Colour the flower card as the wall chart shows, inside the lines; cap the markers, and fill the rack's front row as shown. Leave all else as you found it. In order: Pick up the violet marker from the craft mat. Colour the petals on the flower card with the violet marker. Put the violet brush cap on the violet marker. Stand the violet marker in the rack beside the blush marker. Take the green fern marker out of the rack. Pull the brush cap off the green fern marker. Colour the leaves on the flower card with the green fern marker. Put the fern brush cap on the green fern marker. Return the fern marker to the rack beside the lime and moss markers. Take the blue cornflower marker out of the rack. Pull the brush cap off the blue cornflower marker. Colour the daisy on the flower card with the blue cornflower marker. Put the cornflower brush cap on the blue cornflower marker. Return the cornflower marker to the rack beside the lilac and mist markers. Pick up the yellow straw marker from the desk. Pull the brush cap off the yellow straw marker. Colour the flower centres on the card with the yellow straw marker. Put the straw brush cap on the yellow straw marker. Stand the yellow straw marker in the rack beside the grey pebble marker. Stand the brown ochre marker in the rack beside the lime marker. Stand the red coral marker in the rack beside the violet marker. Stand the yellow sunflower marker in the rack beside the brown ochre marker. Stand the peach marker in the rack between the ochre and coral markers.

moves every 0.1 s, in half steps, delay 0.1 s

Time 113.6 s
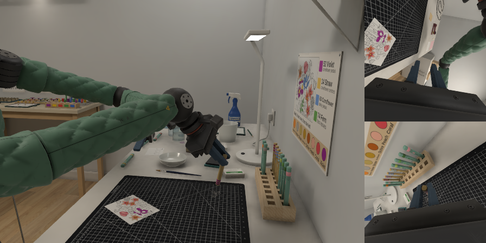C513 R535570433565575514469543415013e408539342 L465564448484535407495406466028e419550613

R572482514445484491500e564440589
R568486510453486494500
R562490507462490496500
R551496502474494498500
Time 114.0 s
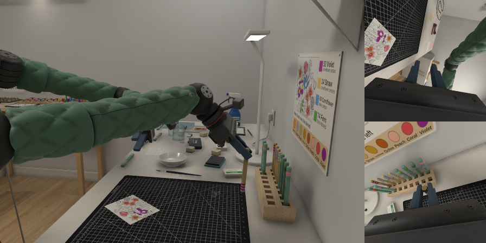C513 R549567436569573495480513403013e416529354 L465564448484534407495406466028e419551613

R542500496487496499500
R538504492494498500500
R534506491
R530504495e516502546
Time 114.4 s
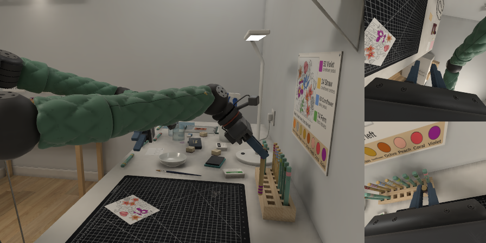C513 R561568435569571488483500401013e422527366 L465564448484535408494406466028e419550613

R524502495
R515500495
R508502497
R504498496
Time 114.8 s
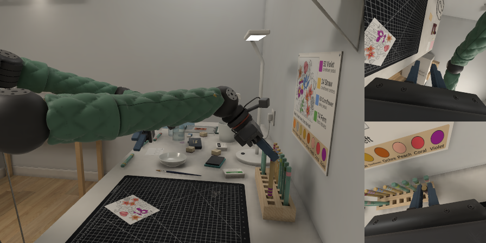C513 R566569435569571488483500401013e423526369 L465564448484534407494406466028e419550613

hold
hold
hold
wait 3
R496496496 L497496497
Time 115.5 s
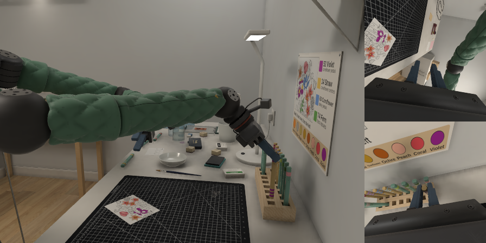C513 R567569434569571488483500401013e423526370 L465564448484535407494406466028e419550613

hold
hold
L497498497
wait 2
R496502499
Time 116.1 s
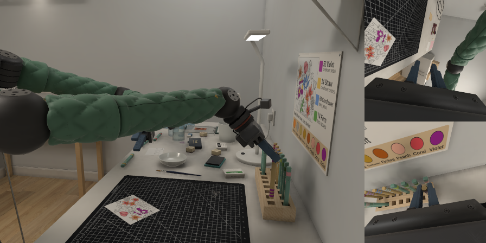C513 R567569434569571488483500401013e423526369 L465564448484535407494406466028e419550613

R496506499
R497512497
R497514497
R497520500
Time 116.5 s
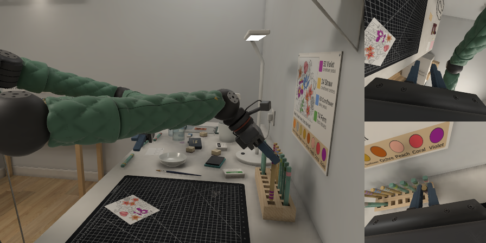C513 R567571434569571488483500401013e423528369 L465564448484535408494406466028e419550613

R497524500
R496528499
R497528497
R497522497
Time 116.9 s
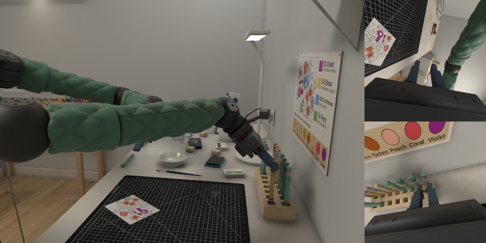C513 R567578434569571488483500401013e422532370 L465564448484535407494406466028e419550613

R497512500
R497502500
hold
R497496497
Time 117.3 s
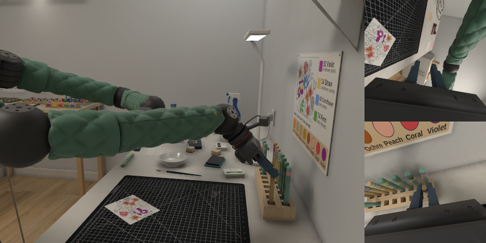C513 R567581434569571488483500401013e422533371 L465564448484535408494406466028e419550613

hold
hold
R499496499500500500510
R497496500500500500508
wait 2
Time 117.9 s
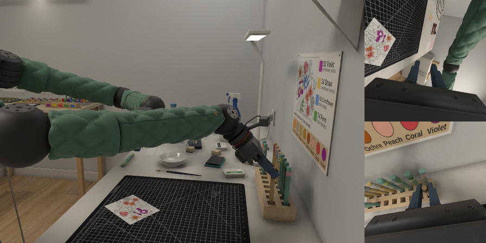C513 R567581434569571488483500401021e422533371 L465564448484535407494406466028e419550613

R497496497
hold
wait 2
R493492499 L507498498501496504496
R489488500e506496514 L521498498506490511500
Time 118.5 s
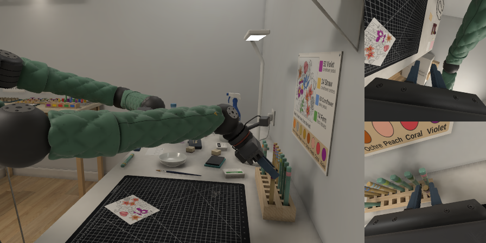C513 R567581434569571488483500401021e422533371 L465564448484535408494406466028e419550613

R483478500 L537498497510480518500
R476466502 L551498496515472525500e525456485
R465456499 L564500497519464532500
R457446495 L576498499520458536500
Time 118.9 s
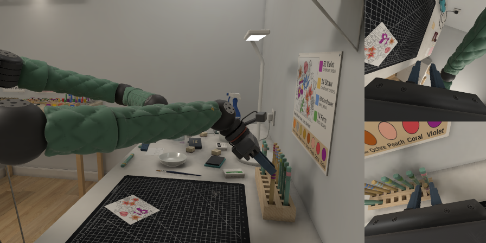C513 R564578434569571488483500401021e422530367 L473565448492539408512409460024e422544612

R447442480 L579500499519454538500e536438471
R441442468 L579500499516454538500e536438465
R433442452 L581500500513450538500e536438460
R427446443 L579500499511450535500e533440460
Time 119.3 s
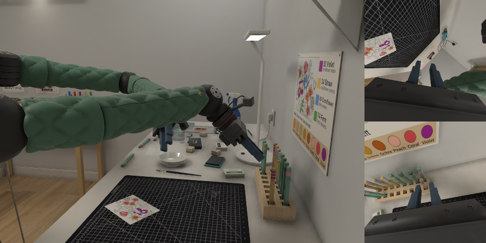C513 R553566431570571488483500401021e417526355 L490565448508551414550424459024e429528608

R425450439 L579500501509448534500e533450454
R427448438 L581498500508446532500e534454447
R435452443 L579500501506446531500e532462447
R443460450 L579500501503444531500e533468443
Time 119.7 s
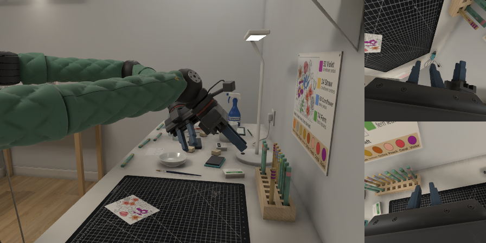C513 R538555419570571488483500401021e408521338 L508566448524561424580443480024e435515600

R458474465 L576500501500444528500e529474444
R473482476 L579498501498442526500
R486486489 L582496501496440524500
L579500504495440523500
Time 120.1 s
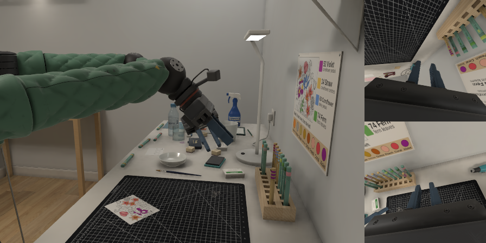C513 R529549411570571488483500401021e401519328 L526566449539568438591462516024e440507591

L576498501493440519500e528500430
L578496503490440516500e527502429
L578496503487438513500
L575498503486440512500
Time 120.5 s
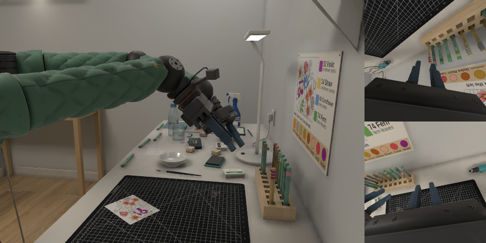C513 R528549410569571488483500401021e400519327 L544566449553572455579477556024e445505579

L575498503486440509500
L575498503486440506500e523520413
L571502502483444503500e522524410
L565506502484448502500e521530412
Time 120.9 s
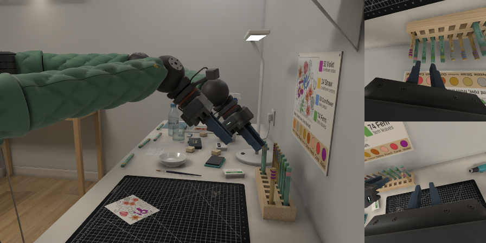C513 R528549410569571488483500401021e401518327 L564566450565572476543491590024e450508561

R497498500e509510511 L552514503487460502500e514534419
Re507506510 L540516502492472500500
L524516501496484499500
L508516500
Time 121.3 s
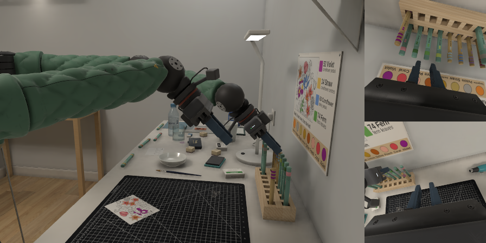C513 R529549410569571488483500401021e400518327 L574569451569571487519499598024e452511553

L501506501
L499500501
hold
hold
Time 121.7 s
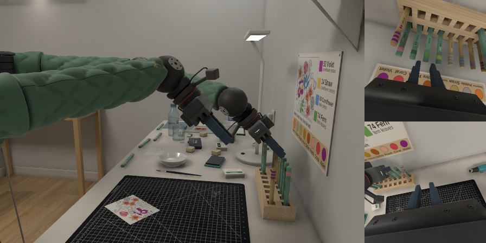C513 R528549410569571488483500401021e400518327 L576572450570571488517499599024e452512550

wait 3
R499496504 L497496503
hold
L497496503
L497496503
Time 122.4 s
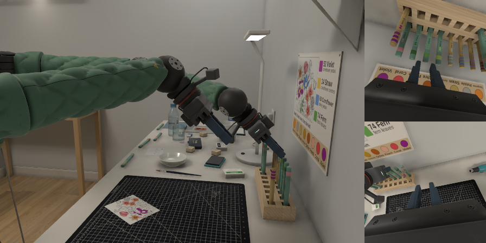C513 R528549410569571488483500401021e401518328 L576572451570571488517499599024e452513550

hold
hold
L499500499
L501504499
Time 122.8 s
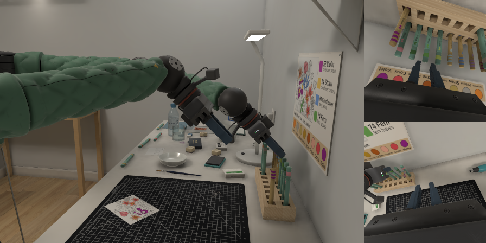C513 R529549410569571488483500401021e401518328 L576572451570571488517499599024e452513550

L504510499
L506512500
L507516498
L507520498
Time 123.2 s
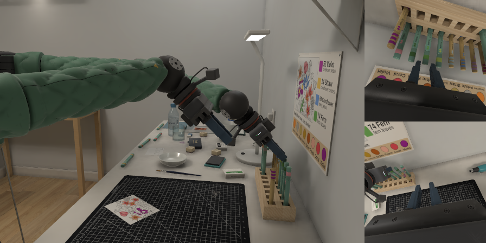C513 R529549410569571488483500401021e401518328 L577574450570571488517499599024e452514549

L507520498
L506516500
L503510500
L501504501
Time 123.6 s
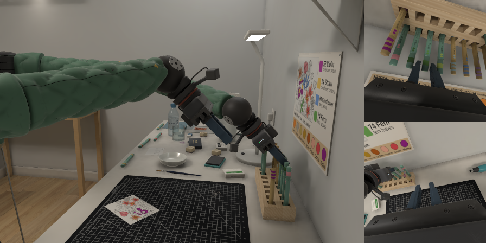C513 R529549410569571488483500401021e401518328 L579579450570571488517499599024e453517546

L499500501
hold
L496496501497500500476
hold
